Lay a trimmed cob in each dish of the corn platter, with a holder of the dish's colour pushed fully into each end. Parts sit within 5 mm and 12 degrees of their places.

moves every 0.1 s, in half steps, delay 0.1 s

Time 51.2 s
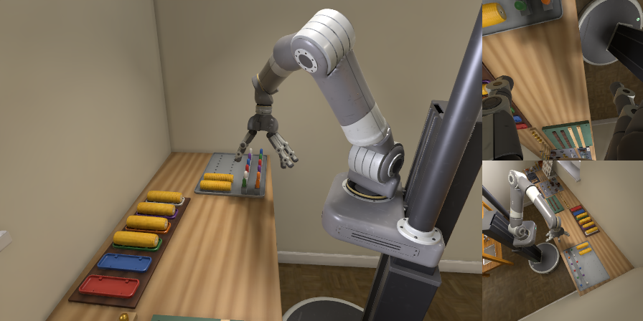C526 R518610476497599484595498469153t500409676i530625657m500588678r470619662e544506398

B500500563
B500500559
B500500554
B500500549
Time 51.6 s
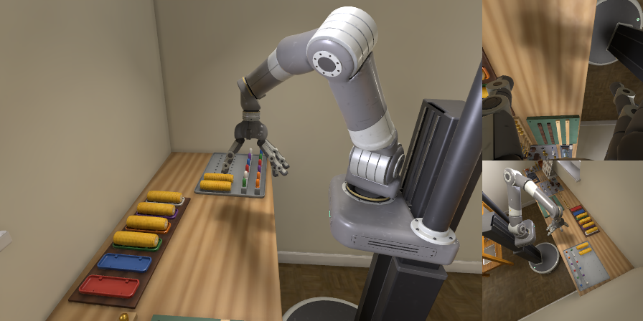C526 R509610456500599483599498488153t500409676i530625657m500588678r470619662e550506385

B500500543
R500500502 B500500536
B500500530
B500500524
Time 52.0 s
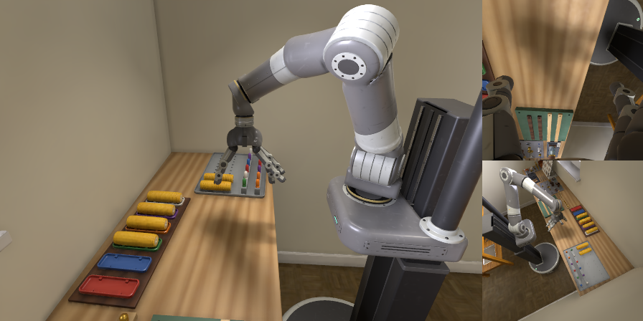C526 R505610442503599484600498502153t500409676i530625657m500588678r470619662e555506377

B500500517
R502500502 B500500510
hold
hold
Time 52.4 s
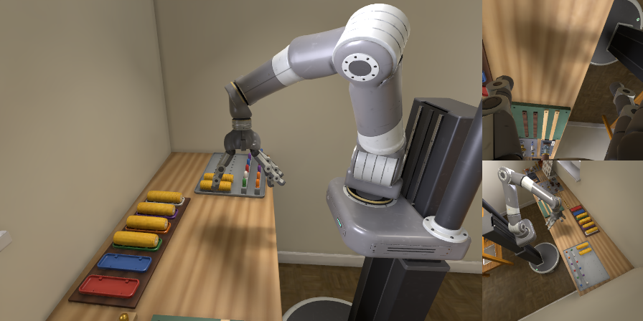C526 R504610436503599484600498507153t500409676i530625657m500588678r470619662e557506374

hold
hold
R498496510
R494492524502502500500
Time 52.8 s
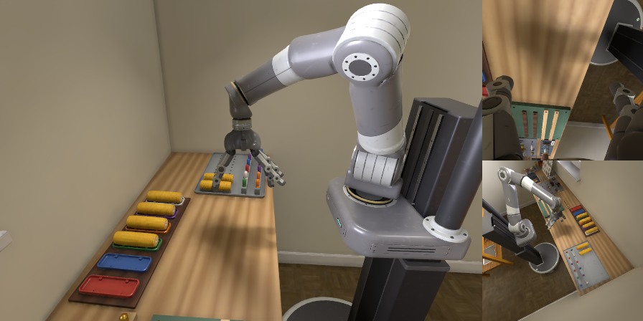C526 R504610436503599484600498507153t500409676i530625657m500588678r470619662e557506374

R485496550
R477504574504504500500
R470514595506506500500
R468520605506506502500
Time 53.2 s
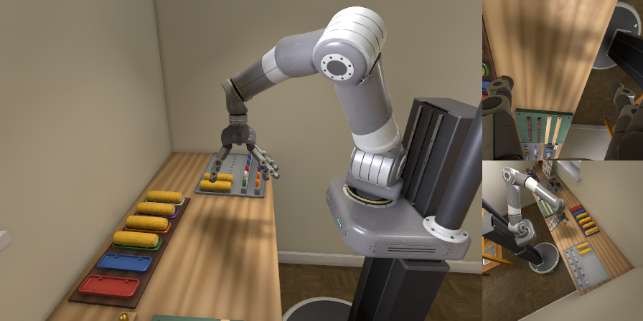C526 R500610449503599486600497505153t500409676i530625657m500588678r470619662e550507380

R466524613506506502500
R466526617508506502500
R464528617508506502500
R464532615508506502500
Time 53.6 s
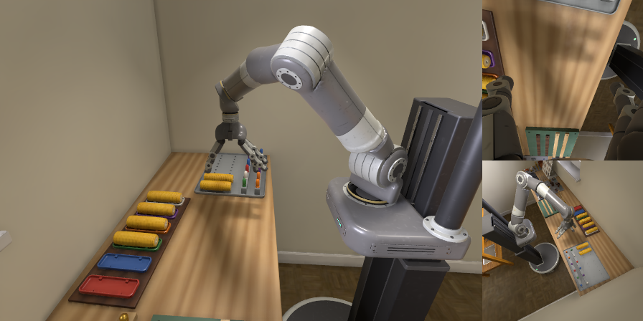C526 R492615474503599490600497500153t500409676i530625657m500588678r470619662e533513395

R464534615508506502500
R464536615508506502500
R464538615508508504500
R466540613508508504500
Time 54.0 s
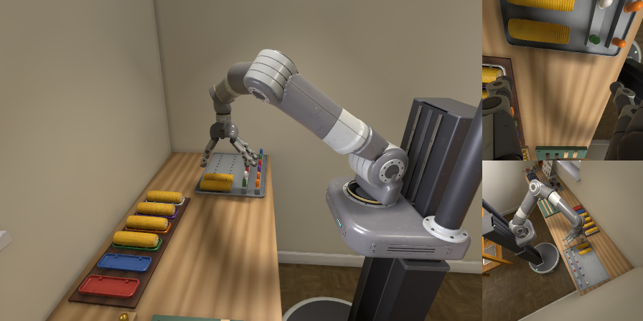C526 R484623500502600494600498496153t500409676i530625657m500588678r470619662e519525413

R466544611508506504500
R466550607508504502500
R472554587506504502500
R479556562506504504500
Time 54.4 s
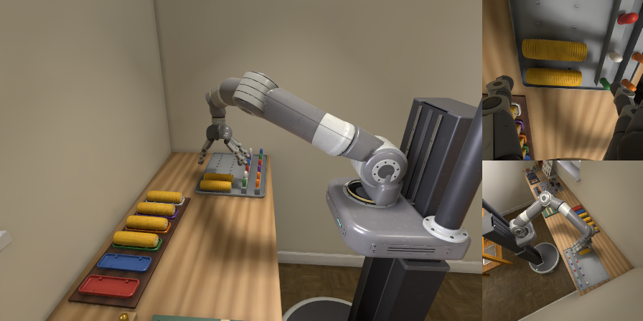C526 R477633524502600498600498491153t500409676i530625657m500588678r470619662e511539434

R487546532
R494532508
R498516498
R500504498
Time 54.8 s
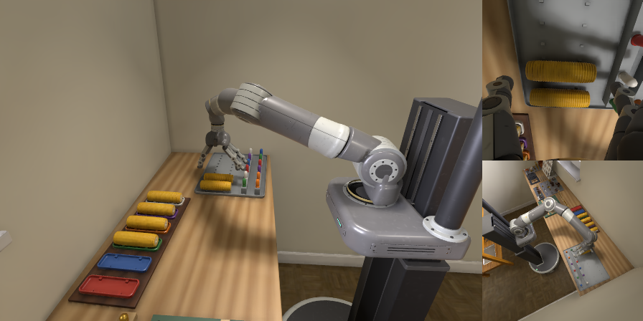C526 R475643530500600499599500490153t500409676i530625657m500588678r470619662e509548442

R500500500
hold
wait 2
R500498498
hold
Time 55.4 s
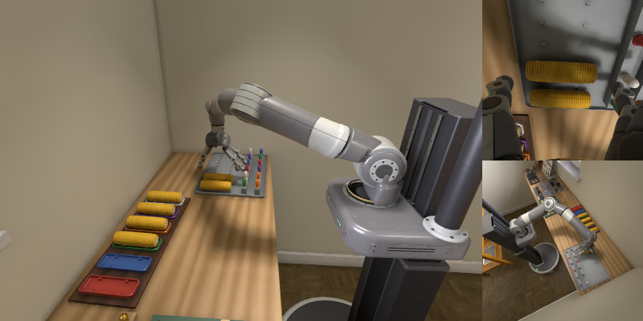C526 R475643530500600500599500490153t500409676i530625657m500588678r470619662e509548441

hold
hold
R498508500e494514498
R500520502e494518500
R500532500
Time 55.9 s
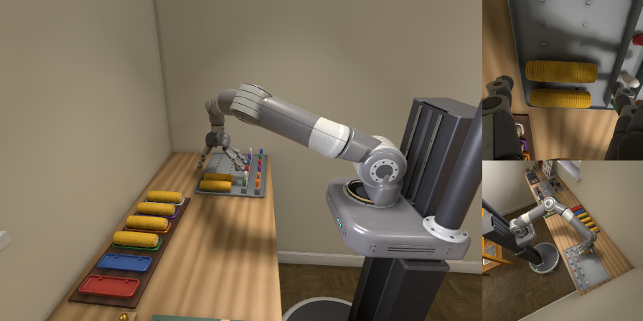C526 R475643530500600500599500490153t500409676i530625657m500588678r470619662e509549440

R500538500
R500540500
R498536500t500503500m500496500
R500528500t500511500m500488500
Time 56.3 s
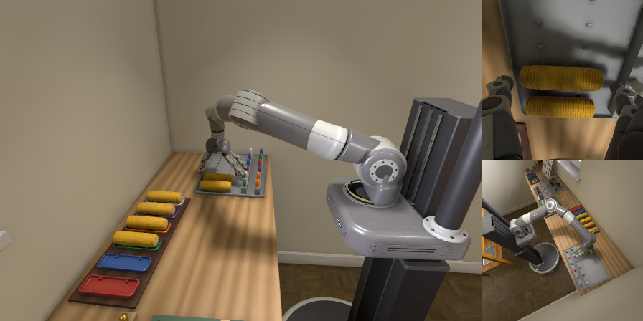C526 R474651530500600500599500490153t500409676i530625657m500588678r470619662e508553441

R500516500t500511499m500488500
Rt500509499m500489500
Rt500502500m500499500
Rt500499502i500498502m500495502r500505496
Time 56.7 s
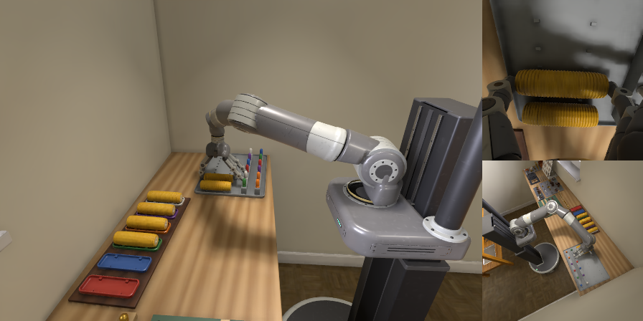C526 R474655530500600500599500490136t500418676i530625657m500578678r470619662e507555442

Rt500503503i500493506m500490503r500501499
Rt500505503i500493506m500487503r500496503
R500494500t500507502i500492506m500489502r500492506
R500486500t500509501i500492506m500488501r500494505
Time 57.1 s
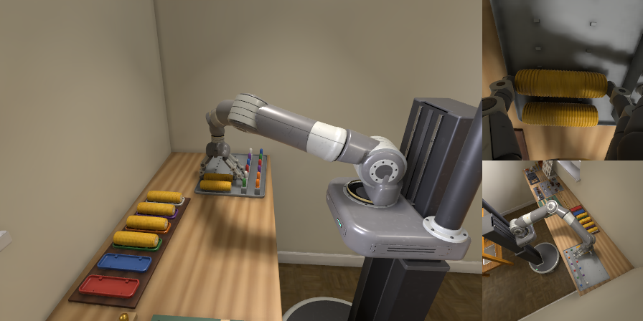C526 R474655530500600500599500490136t500417677i530619661m500576679r470617664e507555442

R500468500i500492506r500497502
R498450496i500492505r500499501
R492438476498500500500i500492505r500499501
R485438450i500492505r500497502
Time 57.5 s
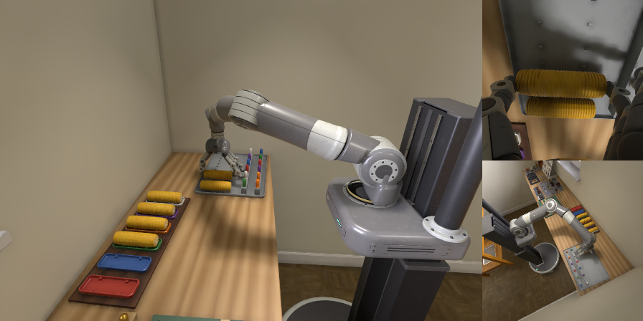C526 R474649529499600500599501490133t500419677i530610668m500575679r470609669e508551441

R476444419496500500500i500492505r500499501
R468454397492500500500i500492504
R462464387490500500500e503474428
R460472385490500500500e505478430
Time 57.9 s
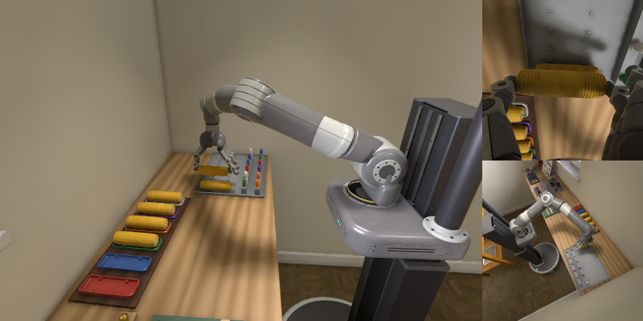C526 R469637513499600497599501490132t500420677i530600674m500575679r470607671e510542429

R458480381488500500500t500507502i500497501m500488502e509478438
R458484381486500500500e511482444
R458486385488500500500e509488446
R458490383488498500500
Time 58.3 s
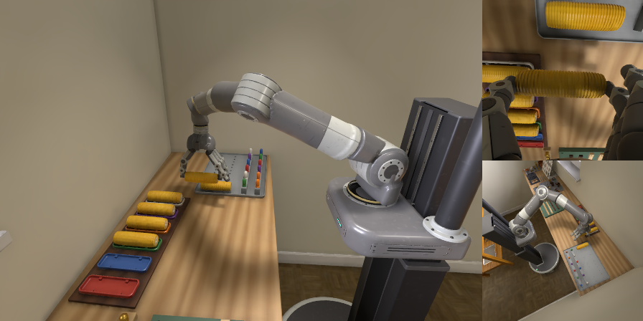C526 R460632487498599489599501489131t500419677i530595676m500574679r470608670e511537414

R454492381486498502500
R454492383486500502500
R454496385488500500500
R452500383488500502500
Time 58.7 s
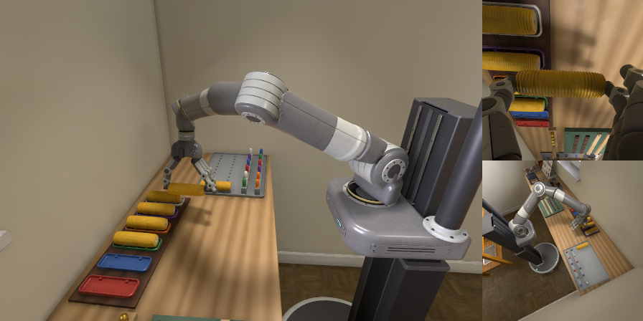C526 R450630461498598480599500490131t500419677i530595676m500574679r470608670e514535402

R450502385488500502500
R448504389488500502500
R446508391488500502500e495526470
R444512393488500502500
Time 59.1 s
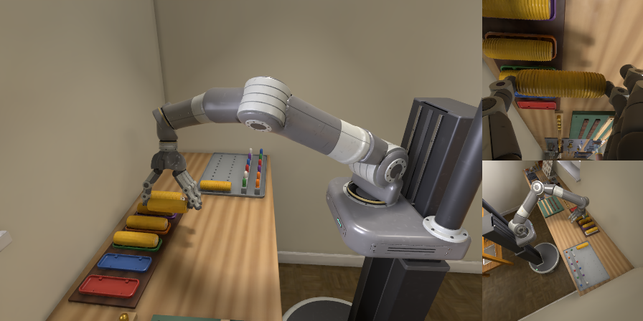C526 R440631435497596472599500490131t500419677i530595676m500574679r470608670e515537394

R440518393486500502500
R436524401488500502500
R434530419490500504500
R437536439490500504500
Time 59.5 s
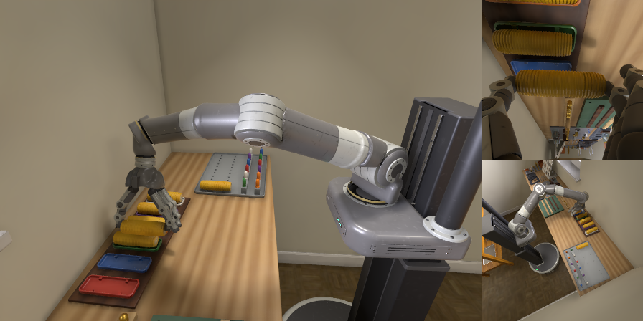C526 R426635411497593463599499490131t500419677i530595676m500574679r470608670e512546390

R449536465
R460536485494500502500
R478528498
R492520504
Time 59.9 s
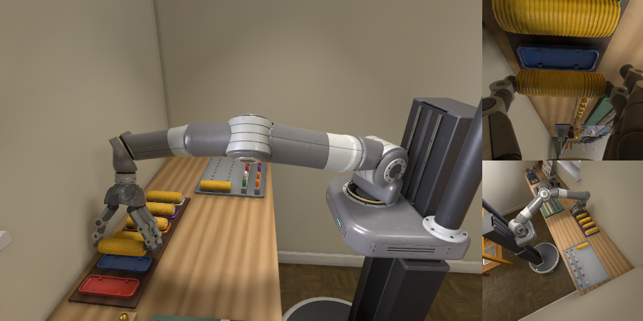C526 R415643401497591459600499491131t500419677i530595676m500574679r470608670e507558395

R498508504
hold
hold
R502498502500500502500
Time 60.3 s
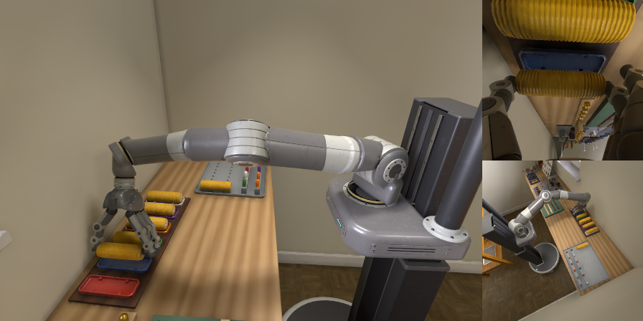C526 R414646401497591458600499490131t500419677i530595676m500574679r470608670e506560396

R502498500
hold
R500500500
R500504500
